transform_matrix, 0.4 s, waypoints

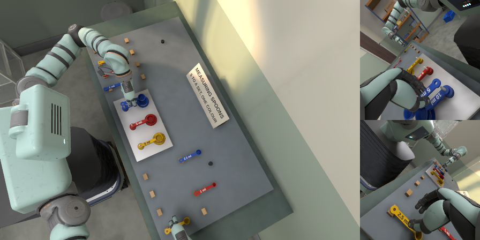R 452 -438 67, 0 1 -100, 0 100 1, 24, tips 13 21 105, 18 58 105, 4 58 105. L 482 97 91, 0 0 -100, 1 100 0, 9, tips 13 -28 104, 18 -49 105, 4 -50 105. Base. Camera 478 -265 898, 19 24 -95, 90 -42 8
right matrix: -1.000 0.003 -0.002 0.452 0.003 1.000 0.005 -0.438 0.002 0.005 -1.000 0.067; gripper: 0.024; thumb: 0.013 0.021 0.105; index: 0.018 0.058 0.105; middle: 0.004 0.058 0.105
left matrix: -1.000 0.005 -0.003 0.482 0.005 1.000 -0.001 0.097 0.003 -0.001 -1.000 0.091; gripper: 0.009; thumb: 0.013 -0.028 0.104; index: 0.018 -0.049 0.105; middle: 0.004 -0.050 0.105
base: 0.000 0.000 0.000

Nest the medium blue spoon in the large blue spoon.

right matrix: -1.000 0.003 -0.003 0.451 0.003 1.000 -0.003 -0.442 0.003 -0.003 -1.000 0.051; gripper: 0.025
left matrix: -1.000 0.006 -0.003 0.482 0.006 1.000 -0.005 0.097 0.003 -0.005 -1.000 0.091; gripper: 0.000; thumb: 0.014 -0.040 0.100; index: 0.017 -0.041 0.103; middle: 0.003 -0.046 0.104
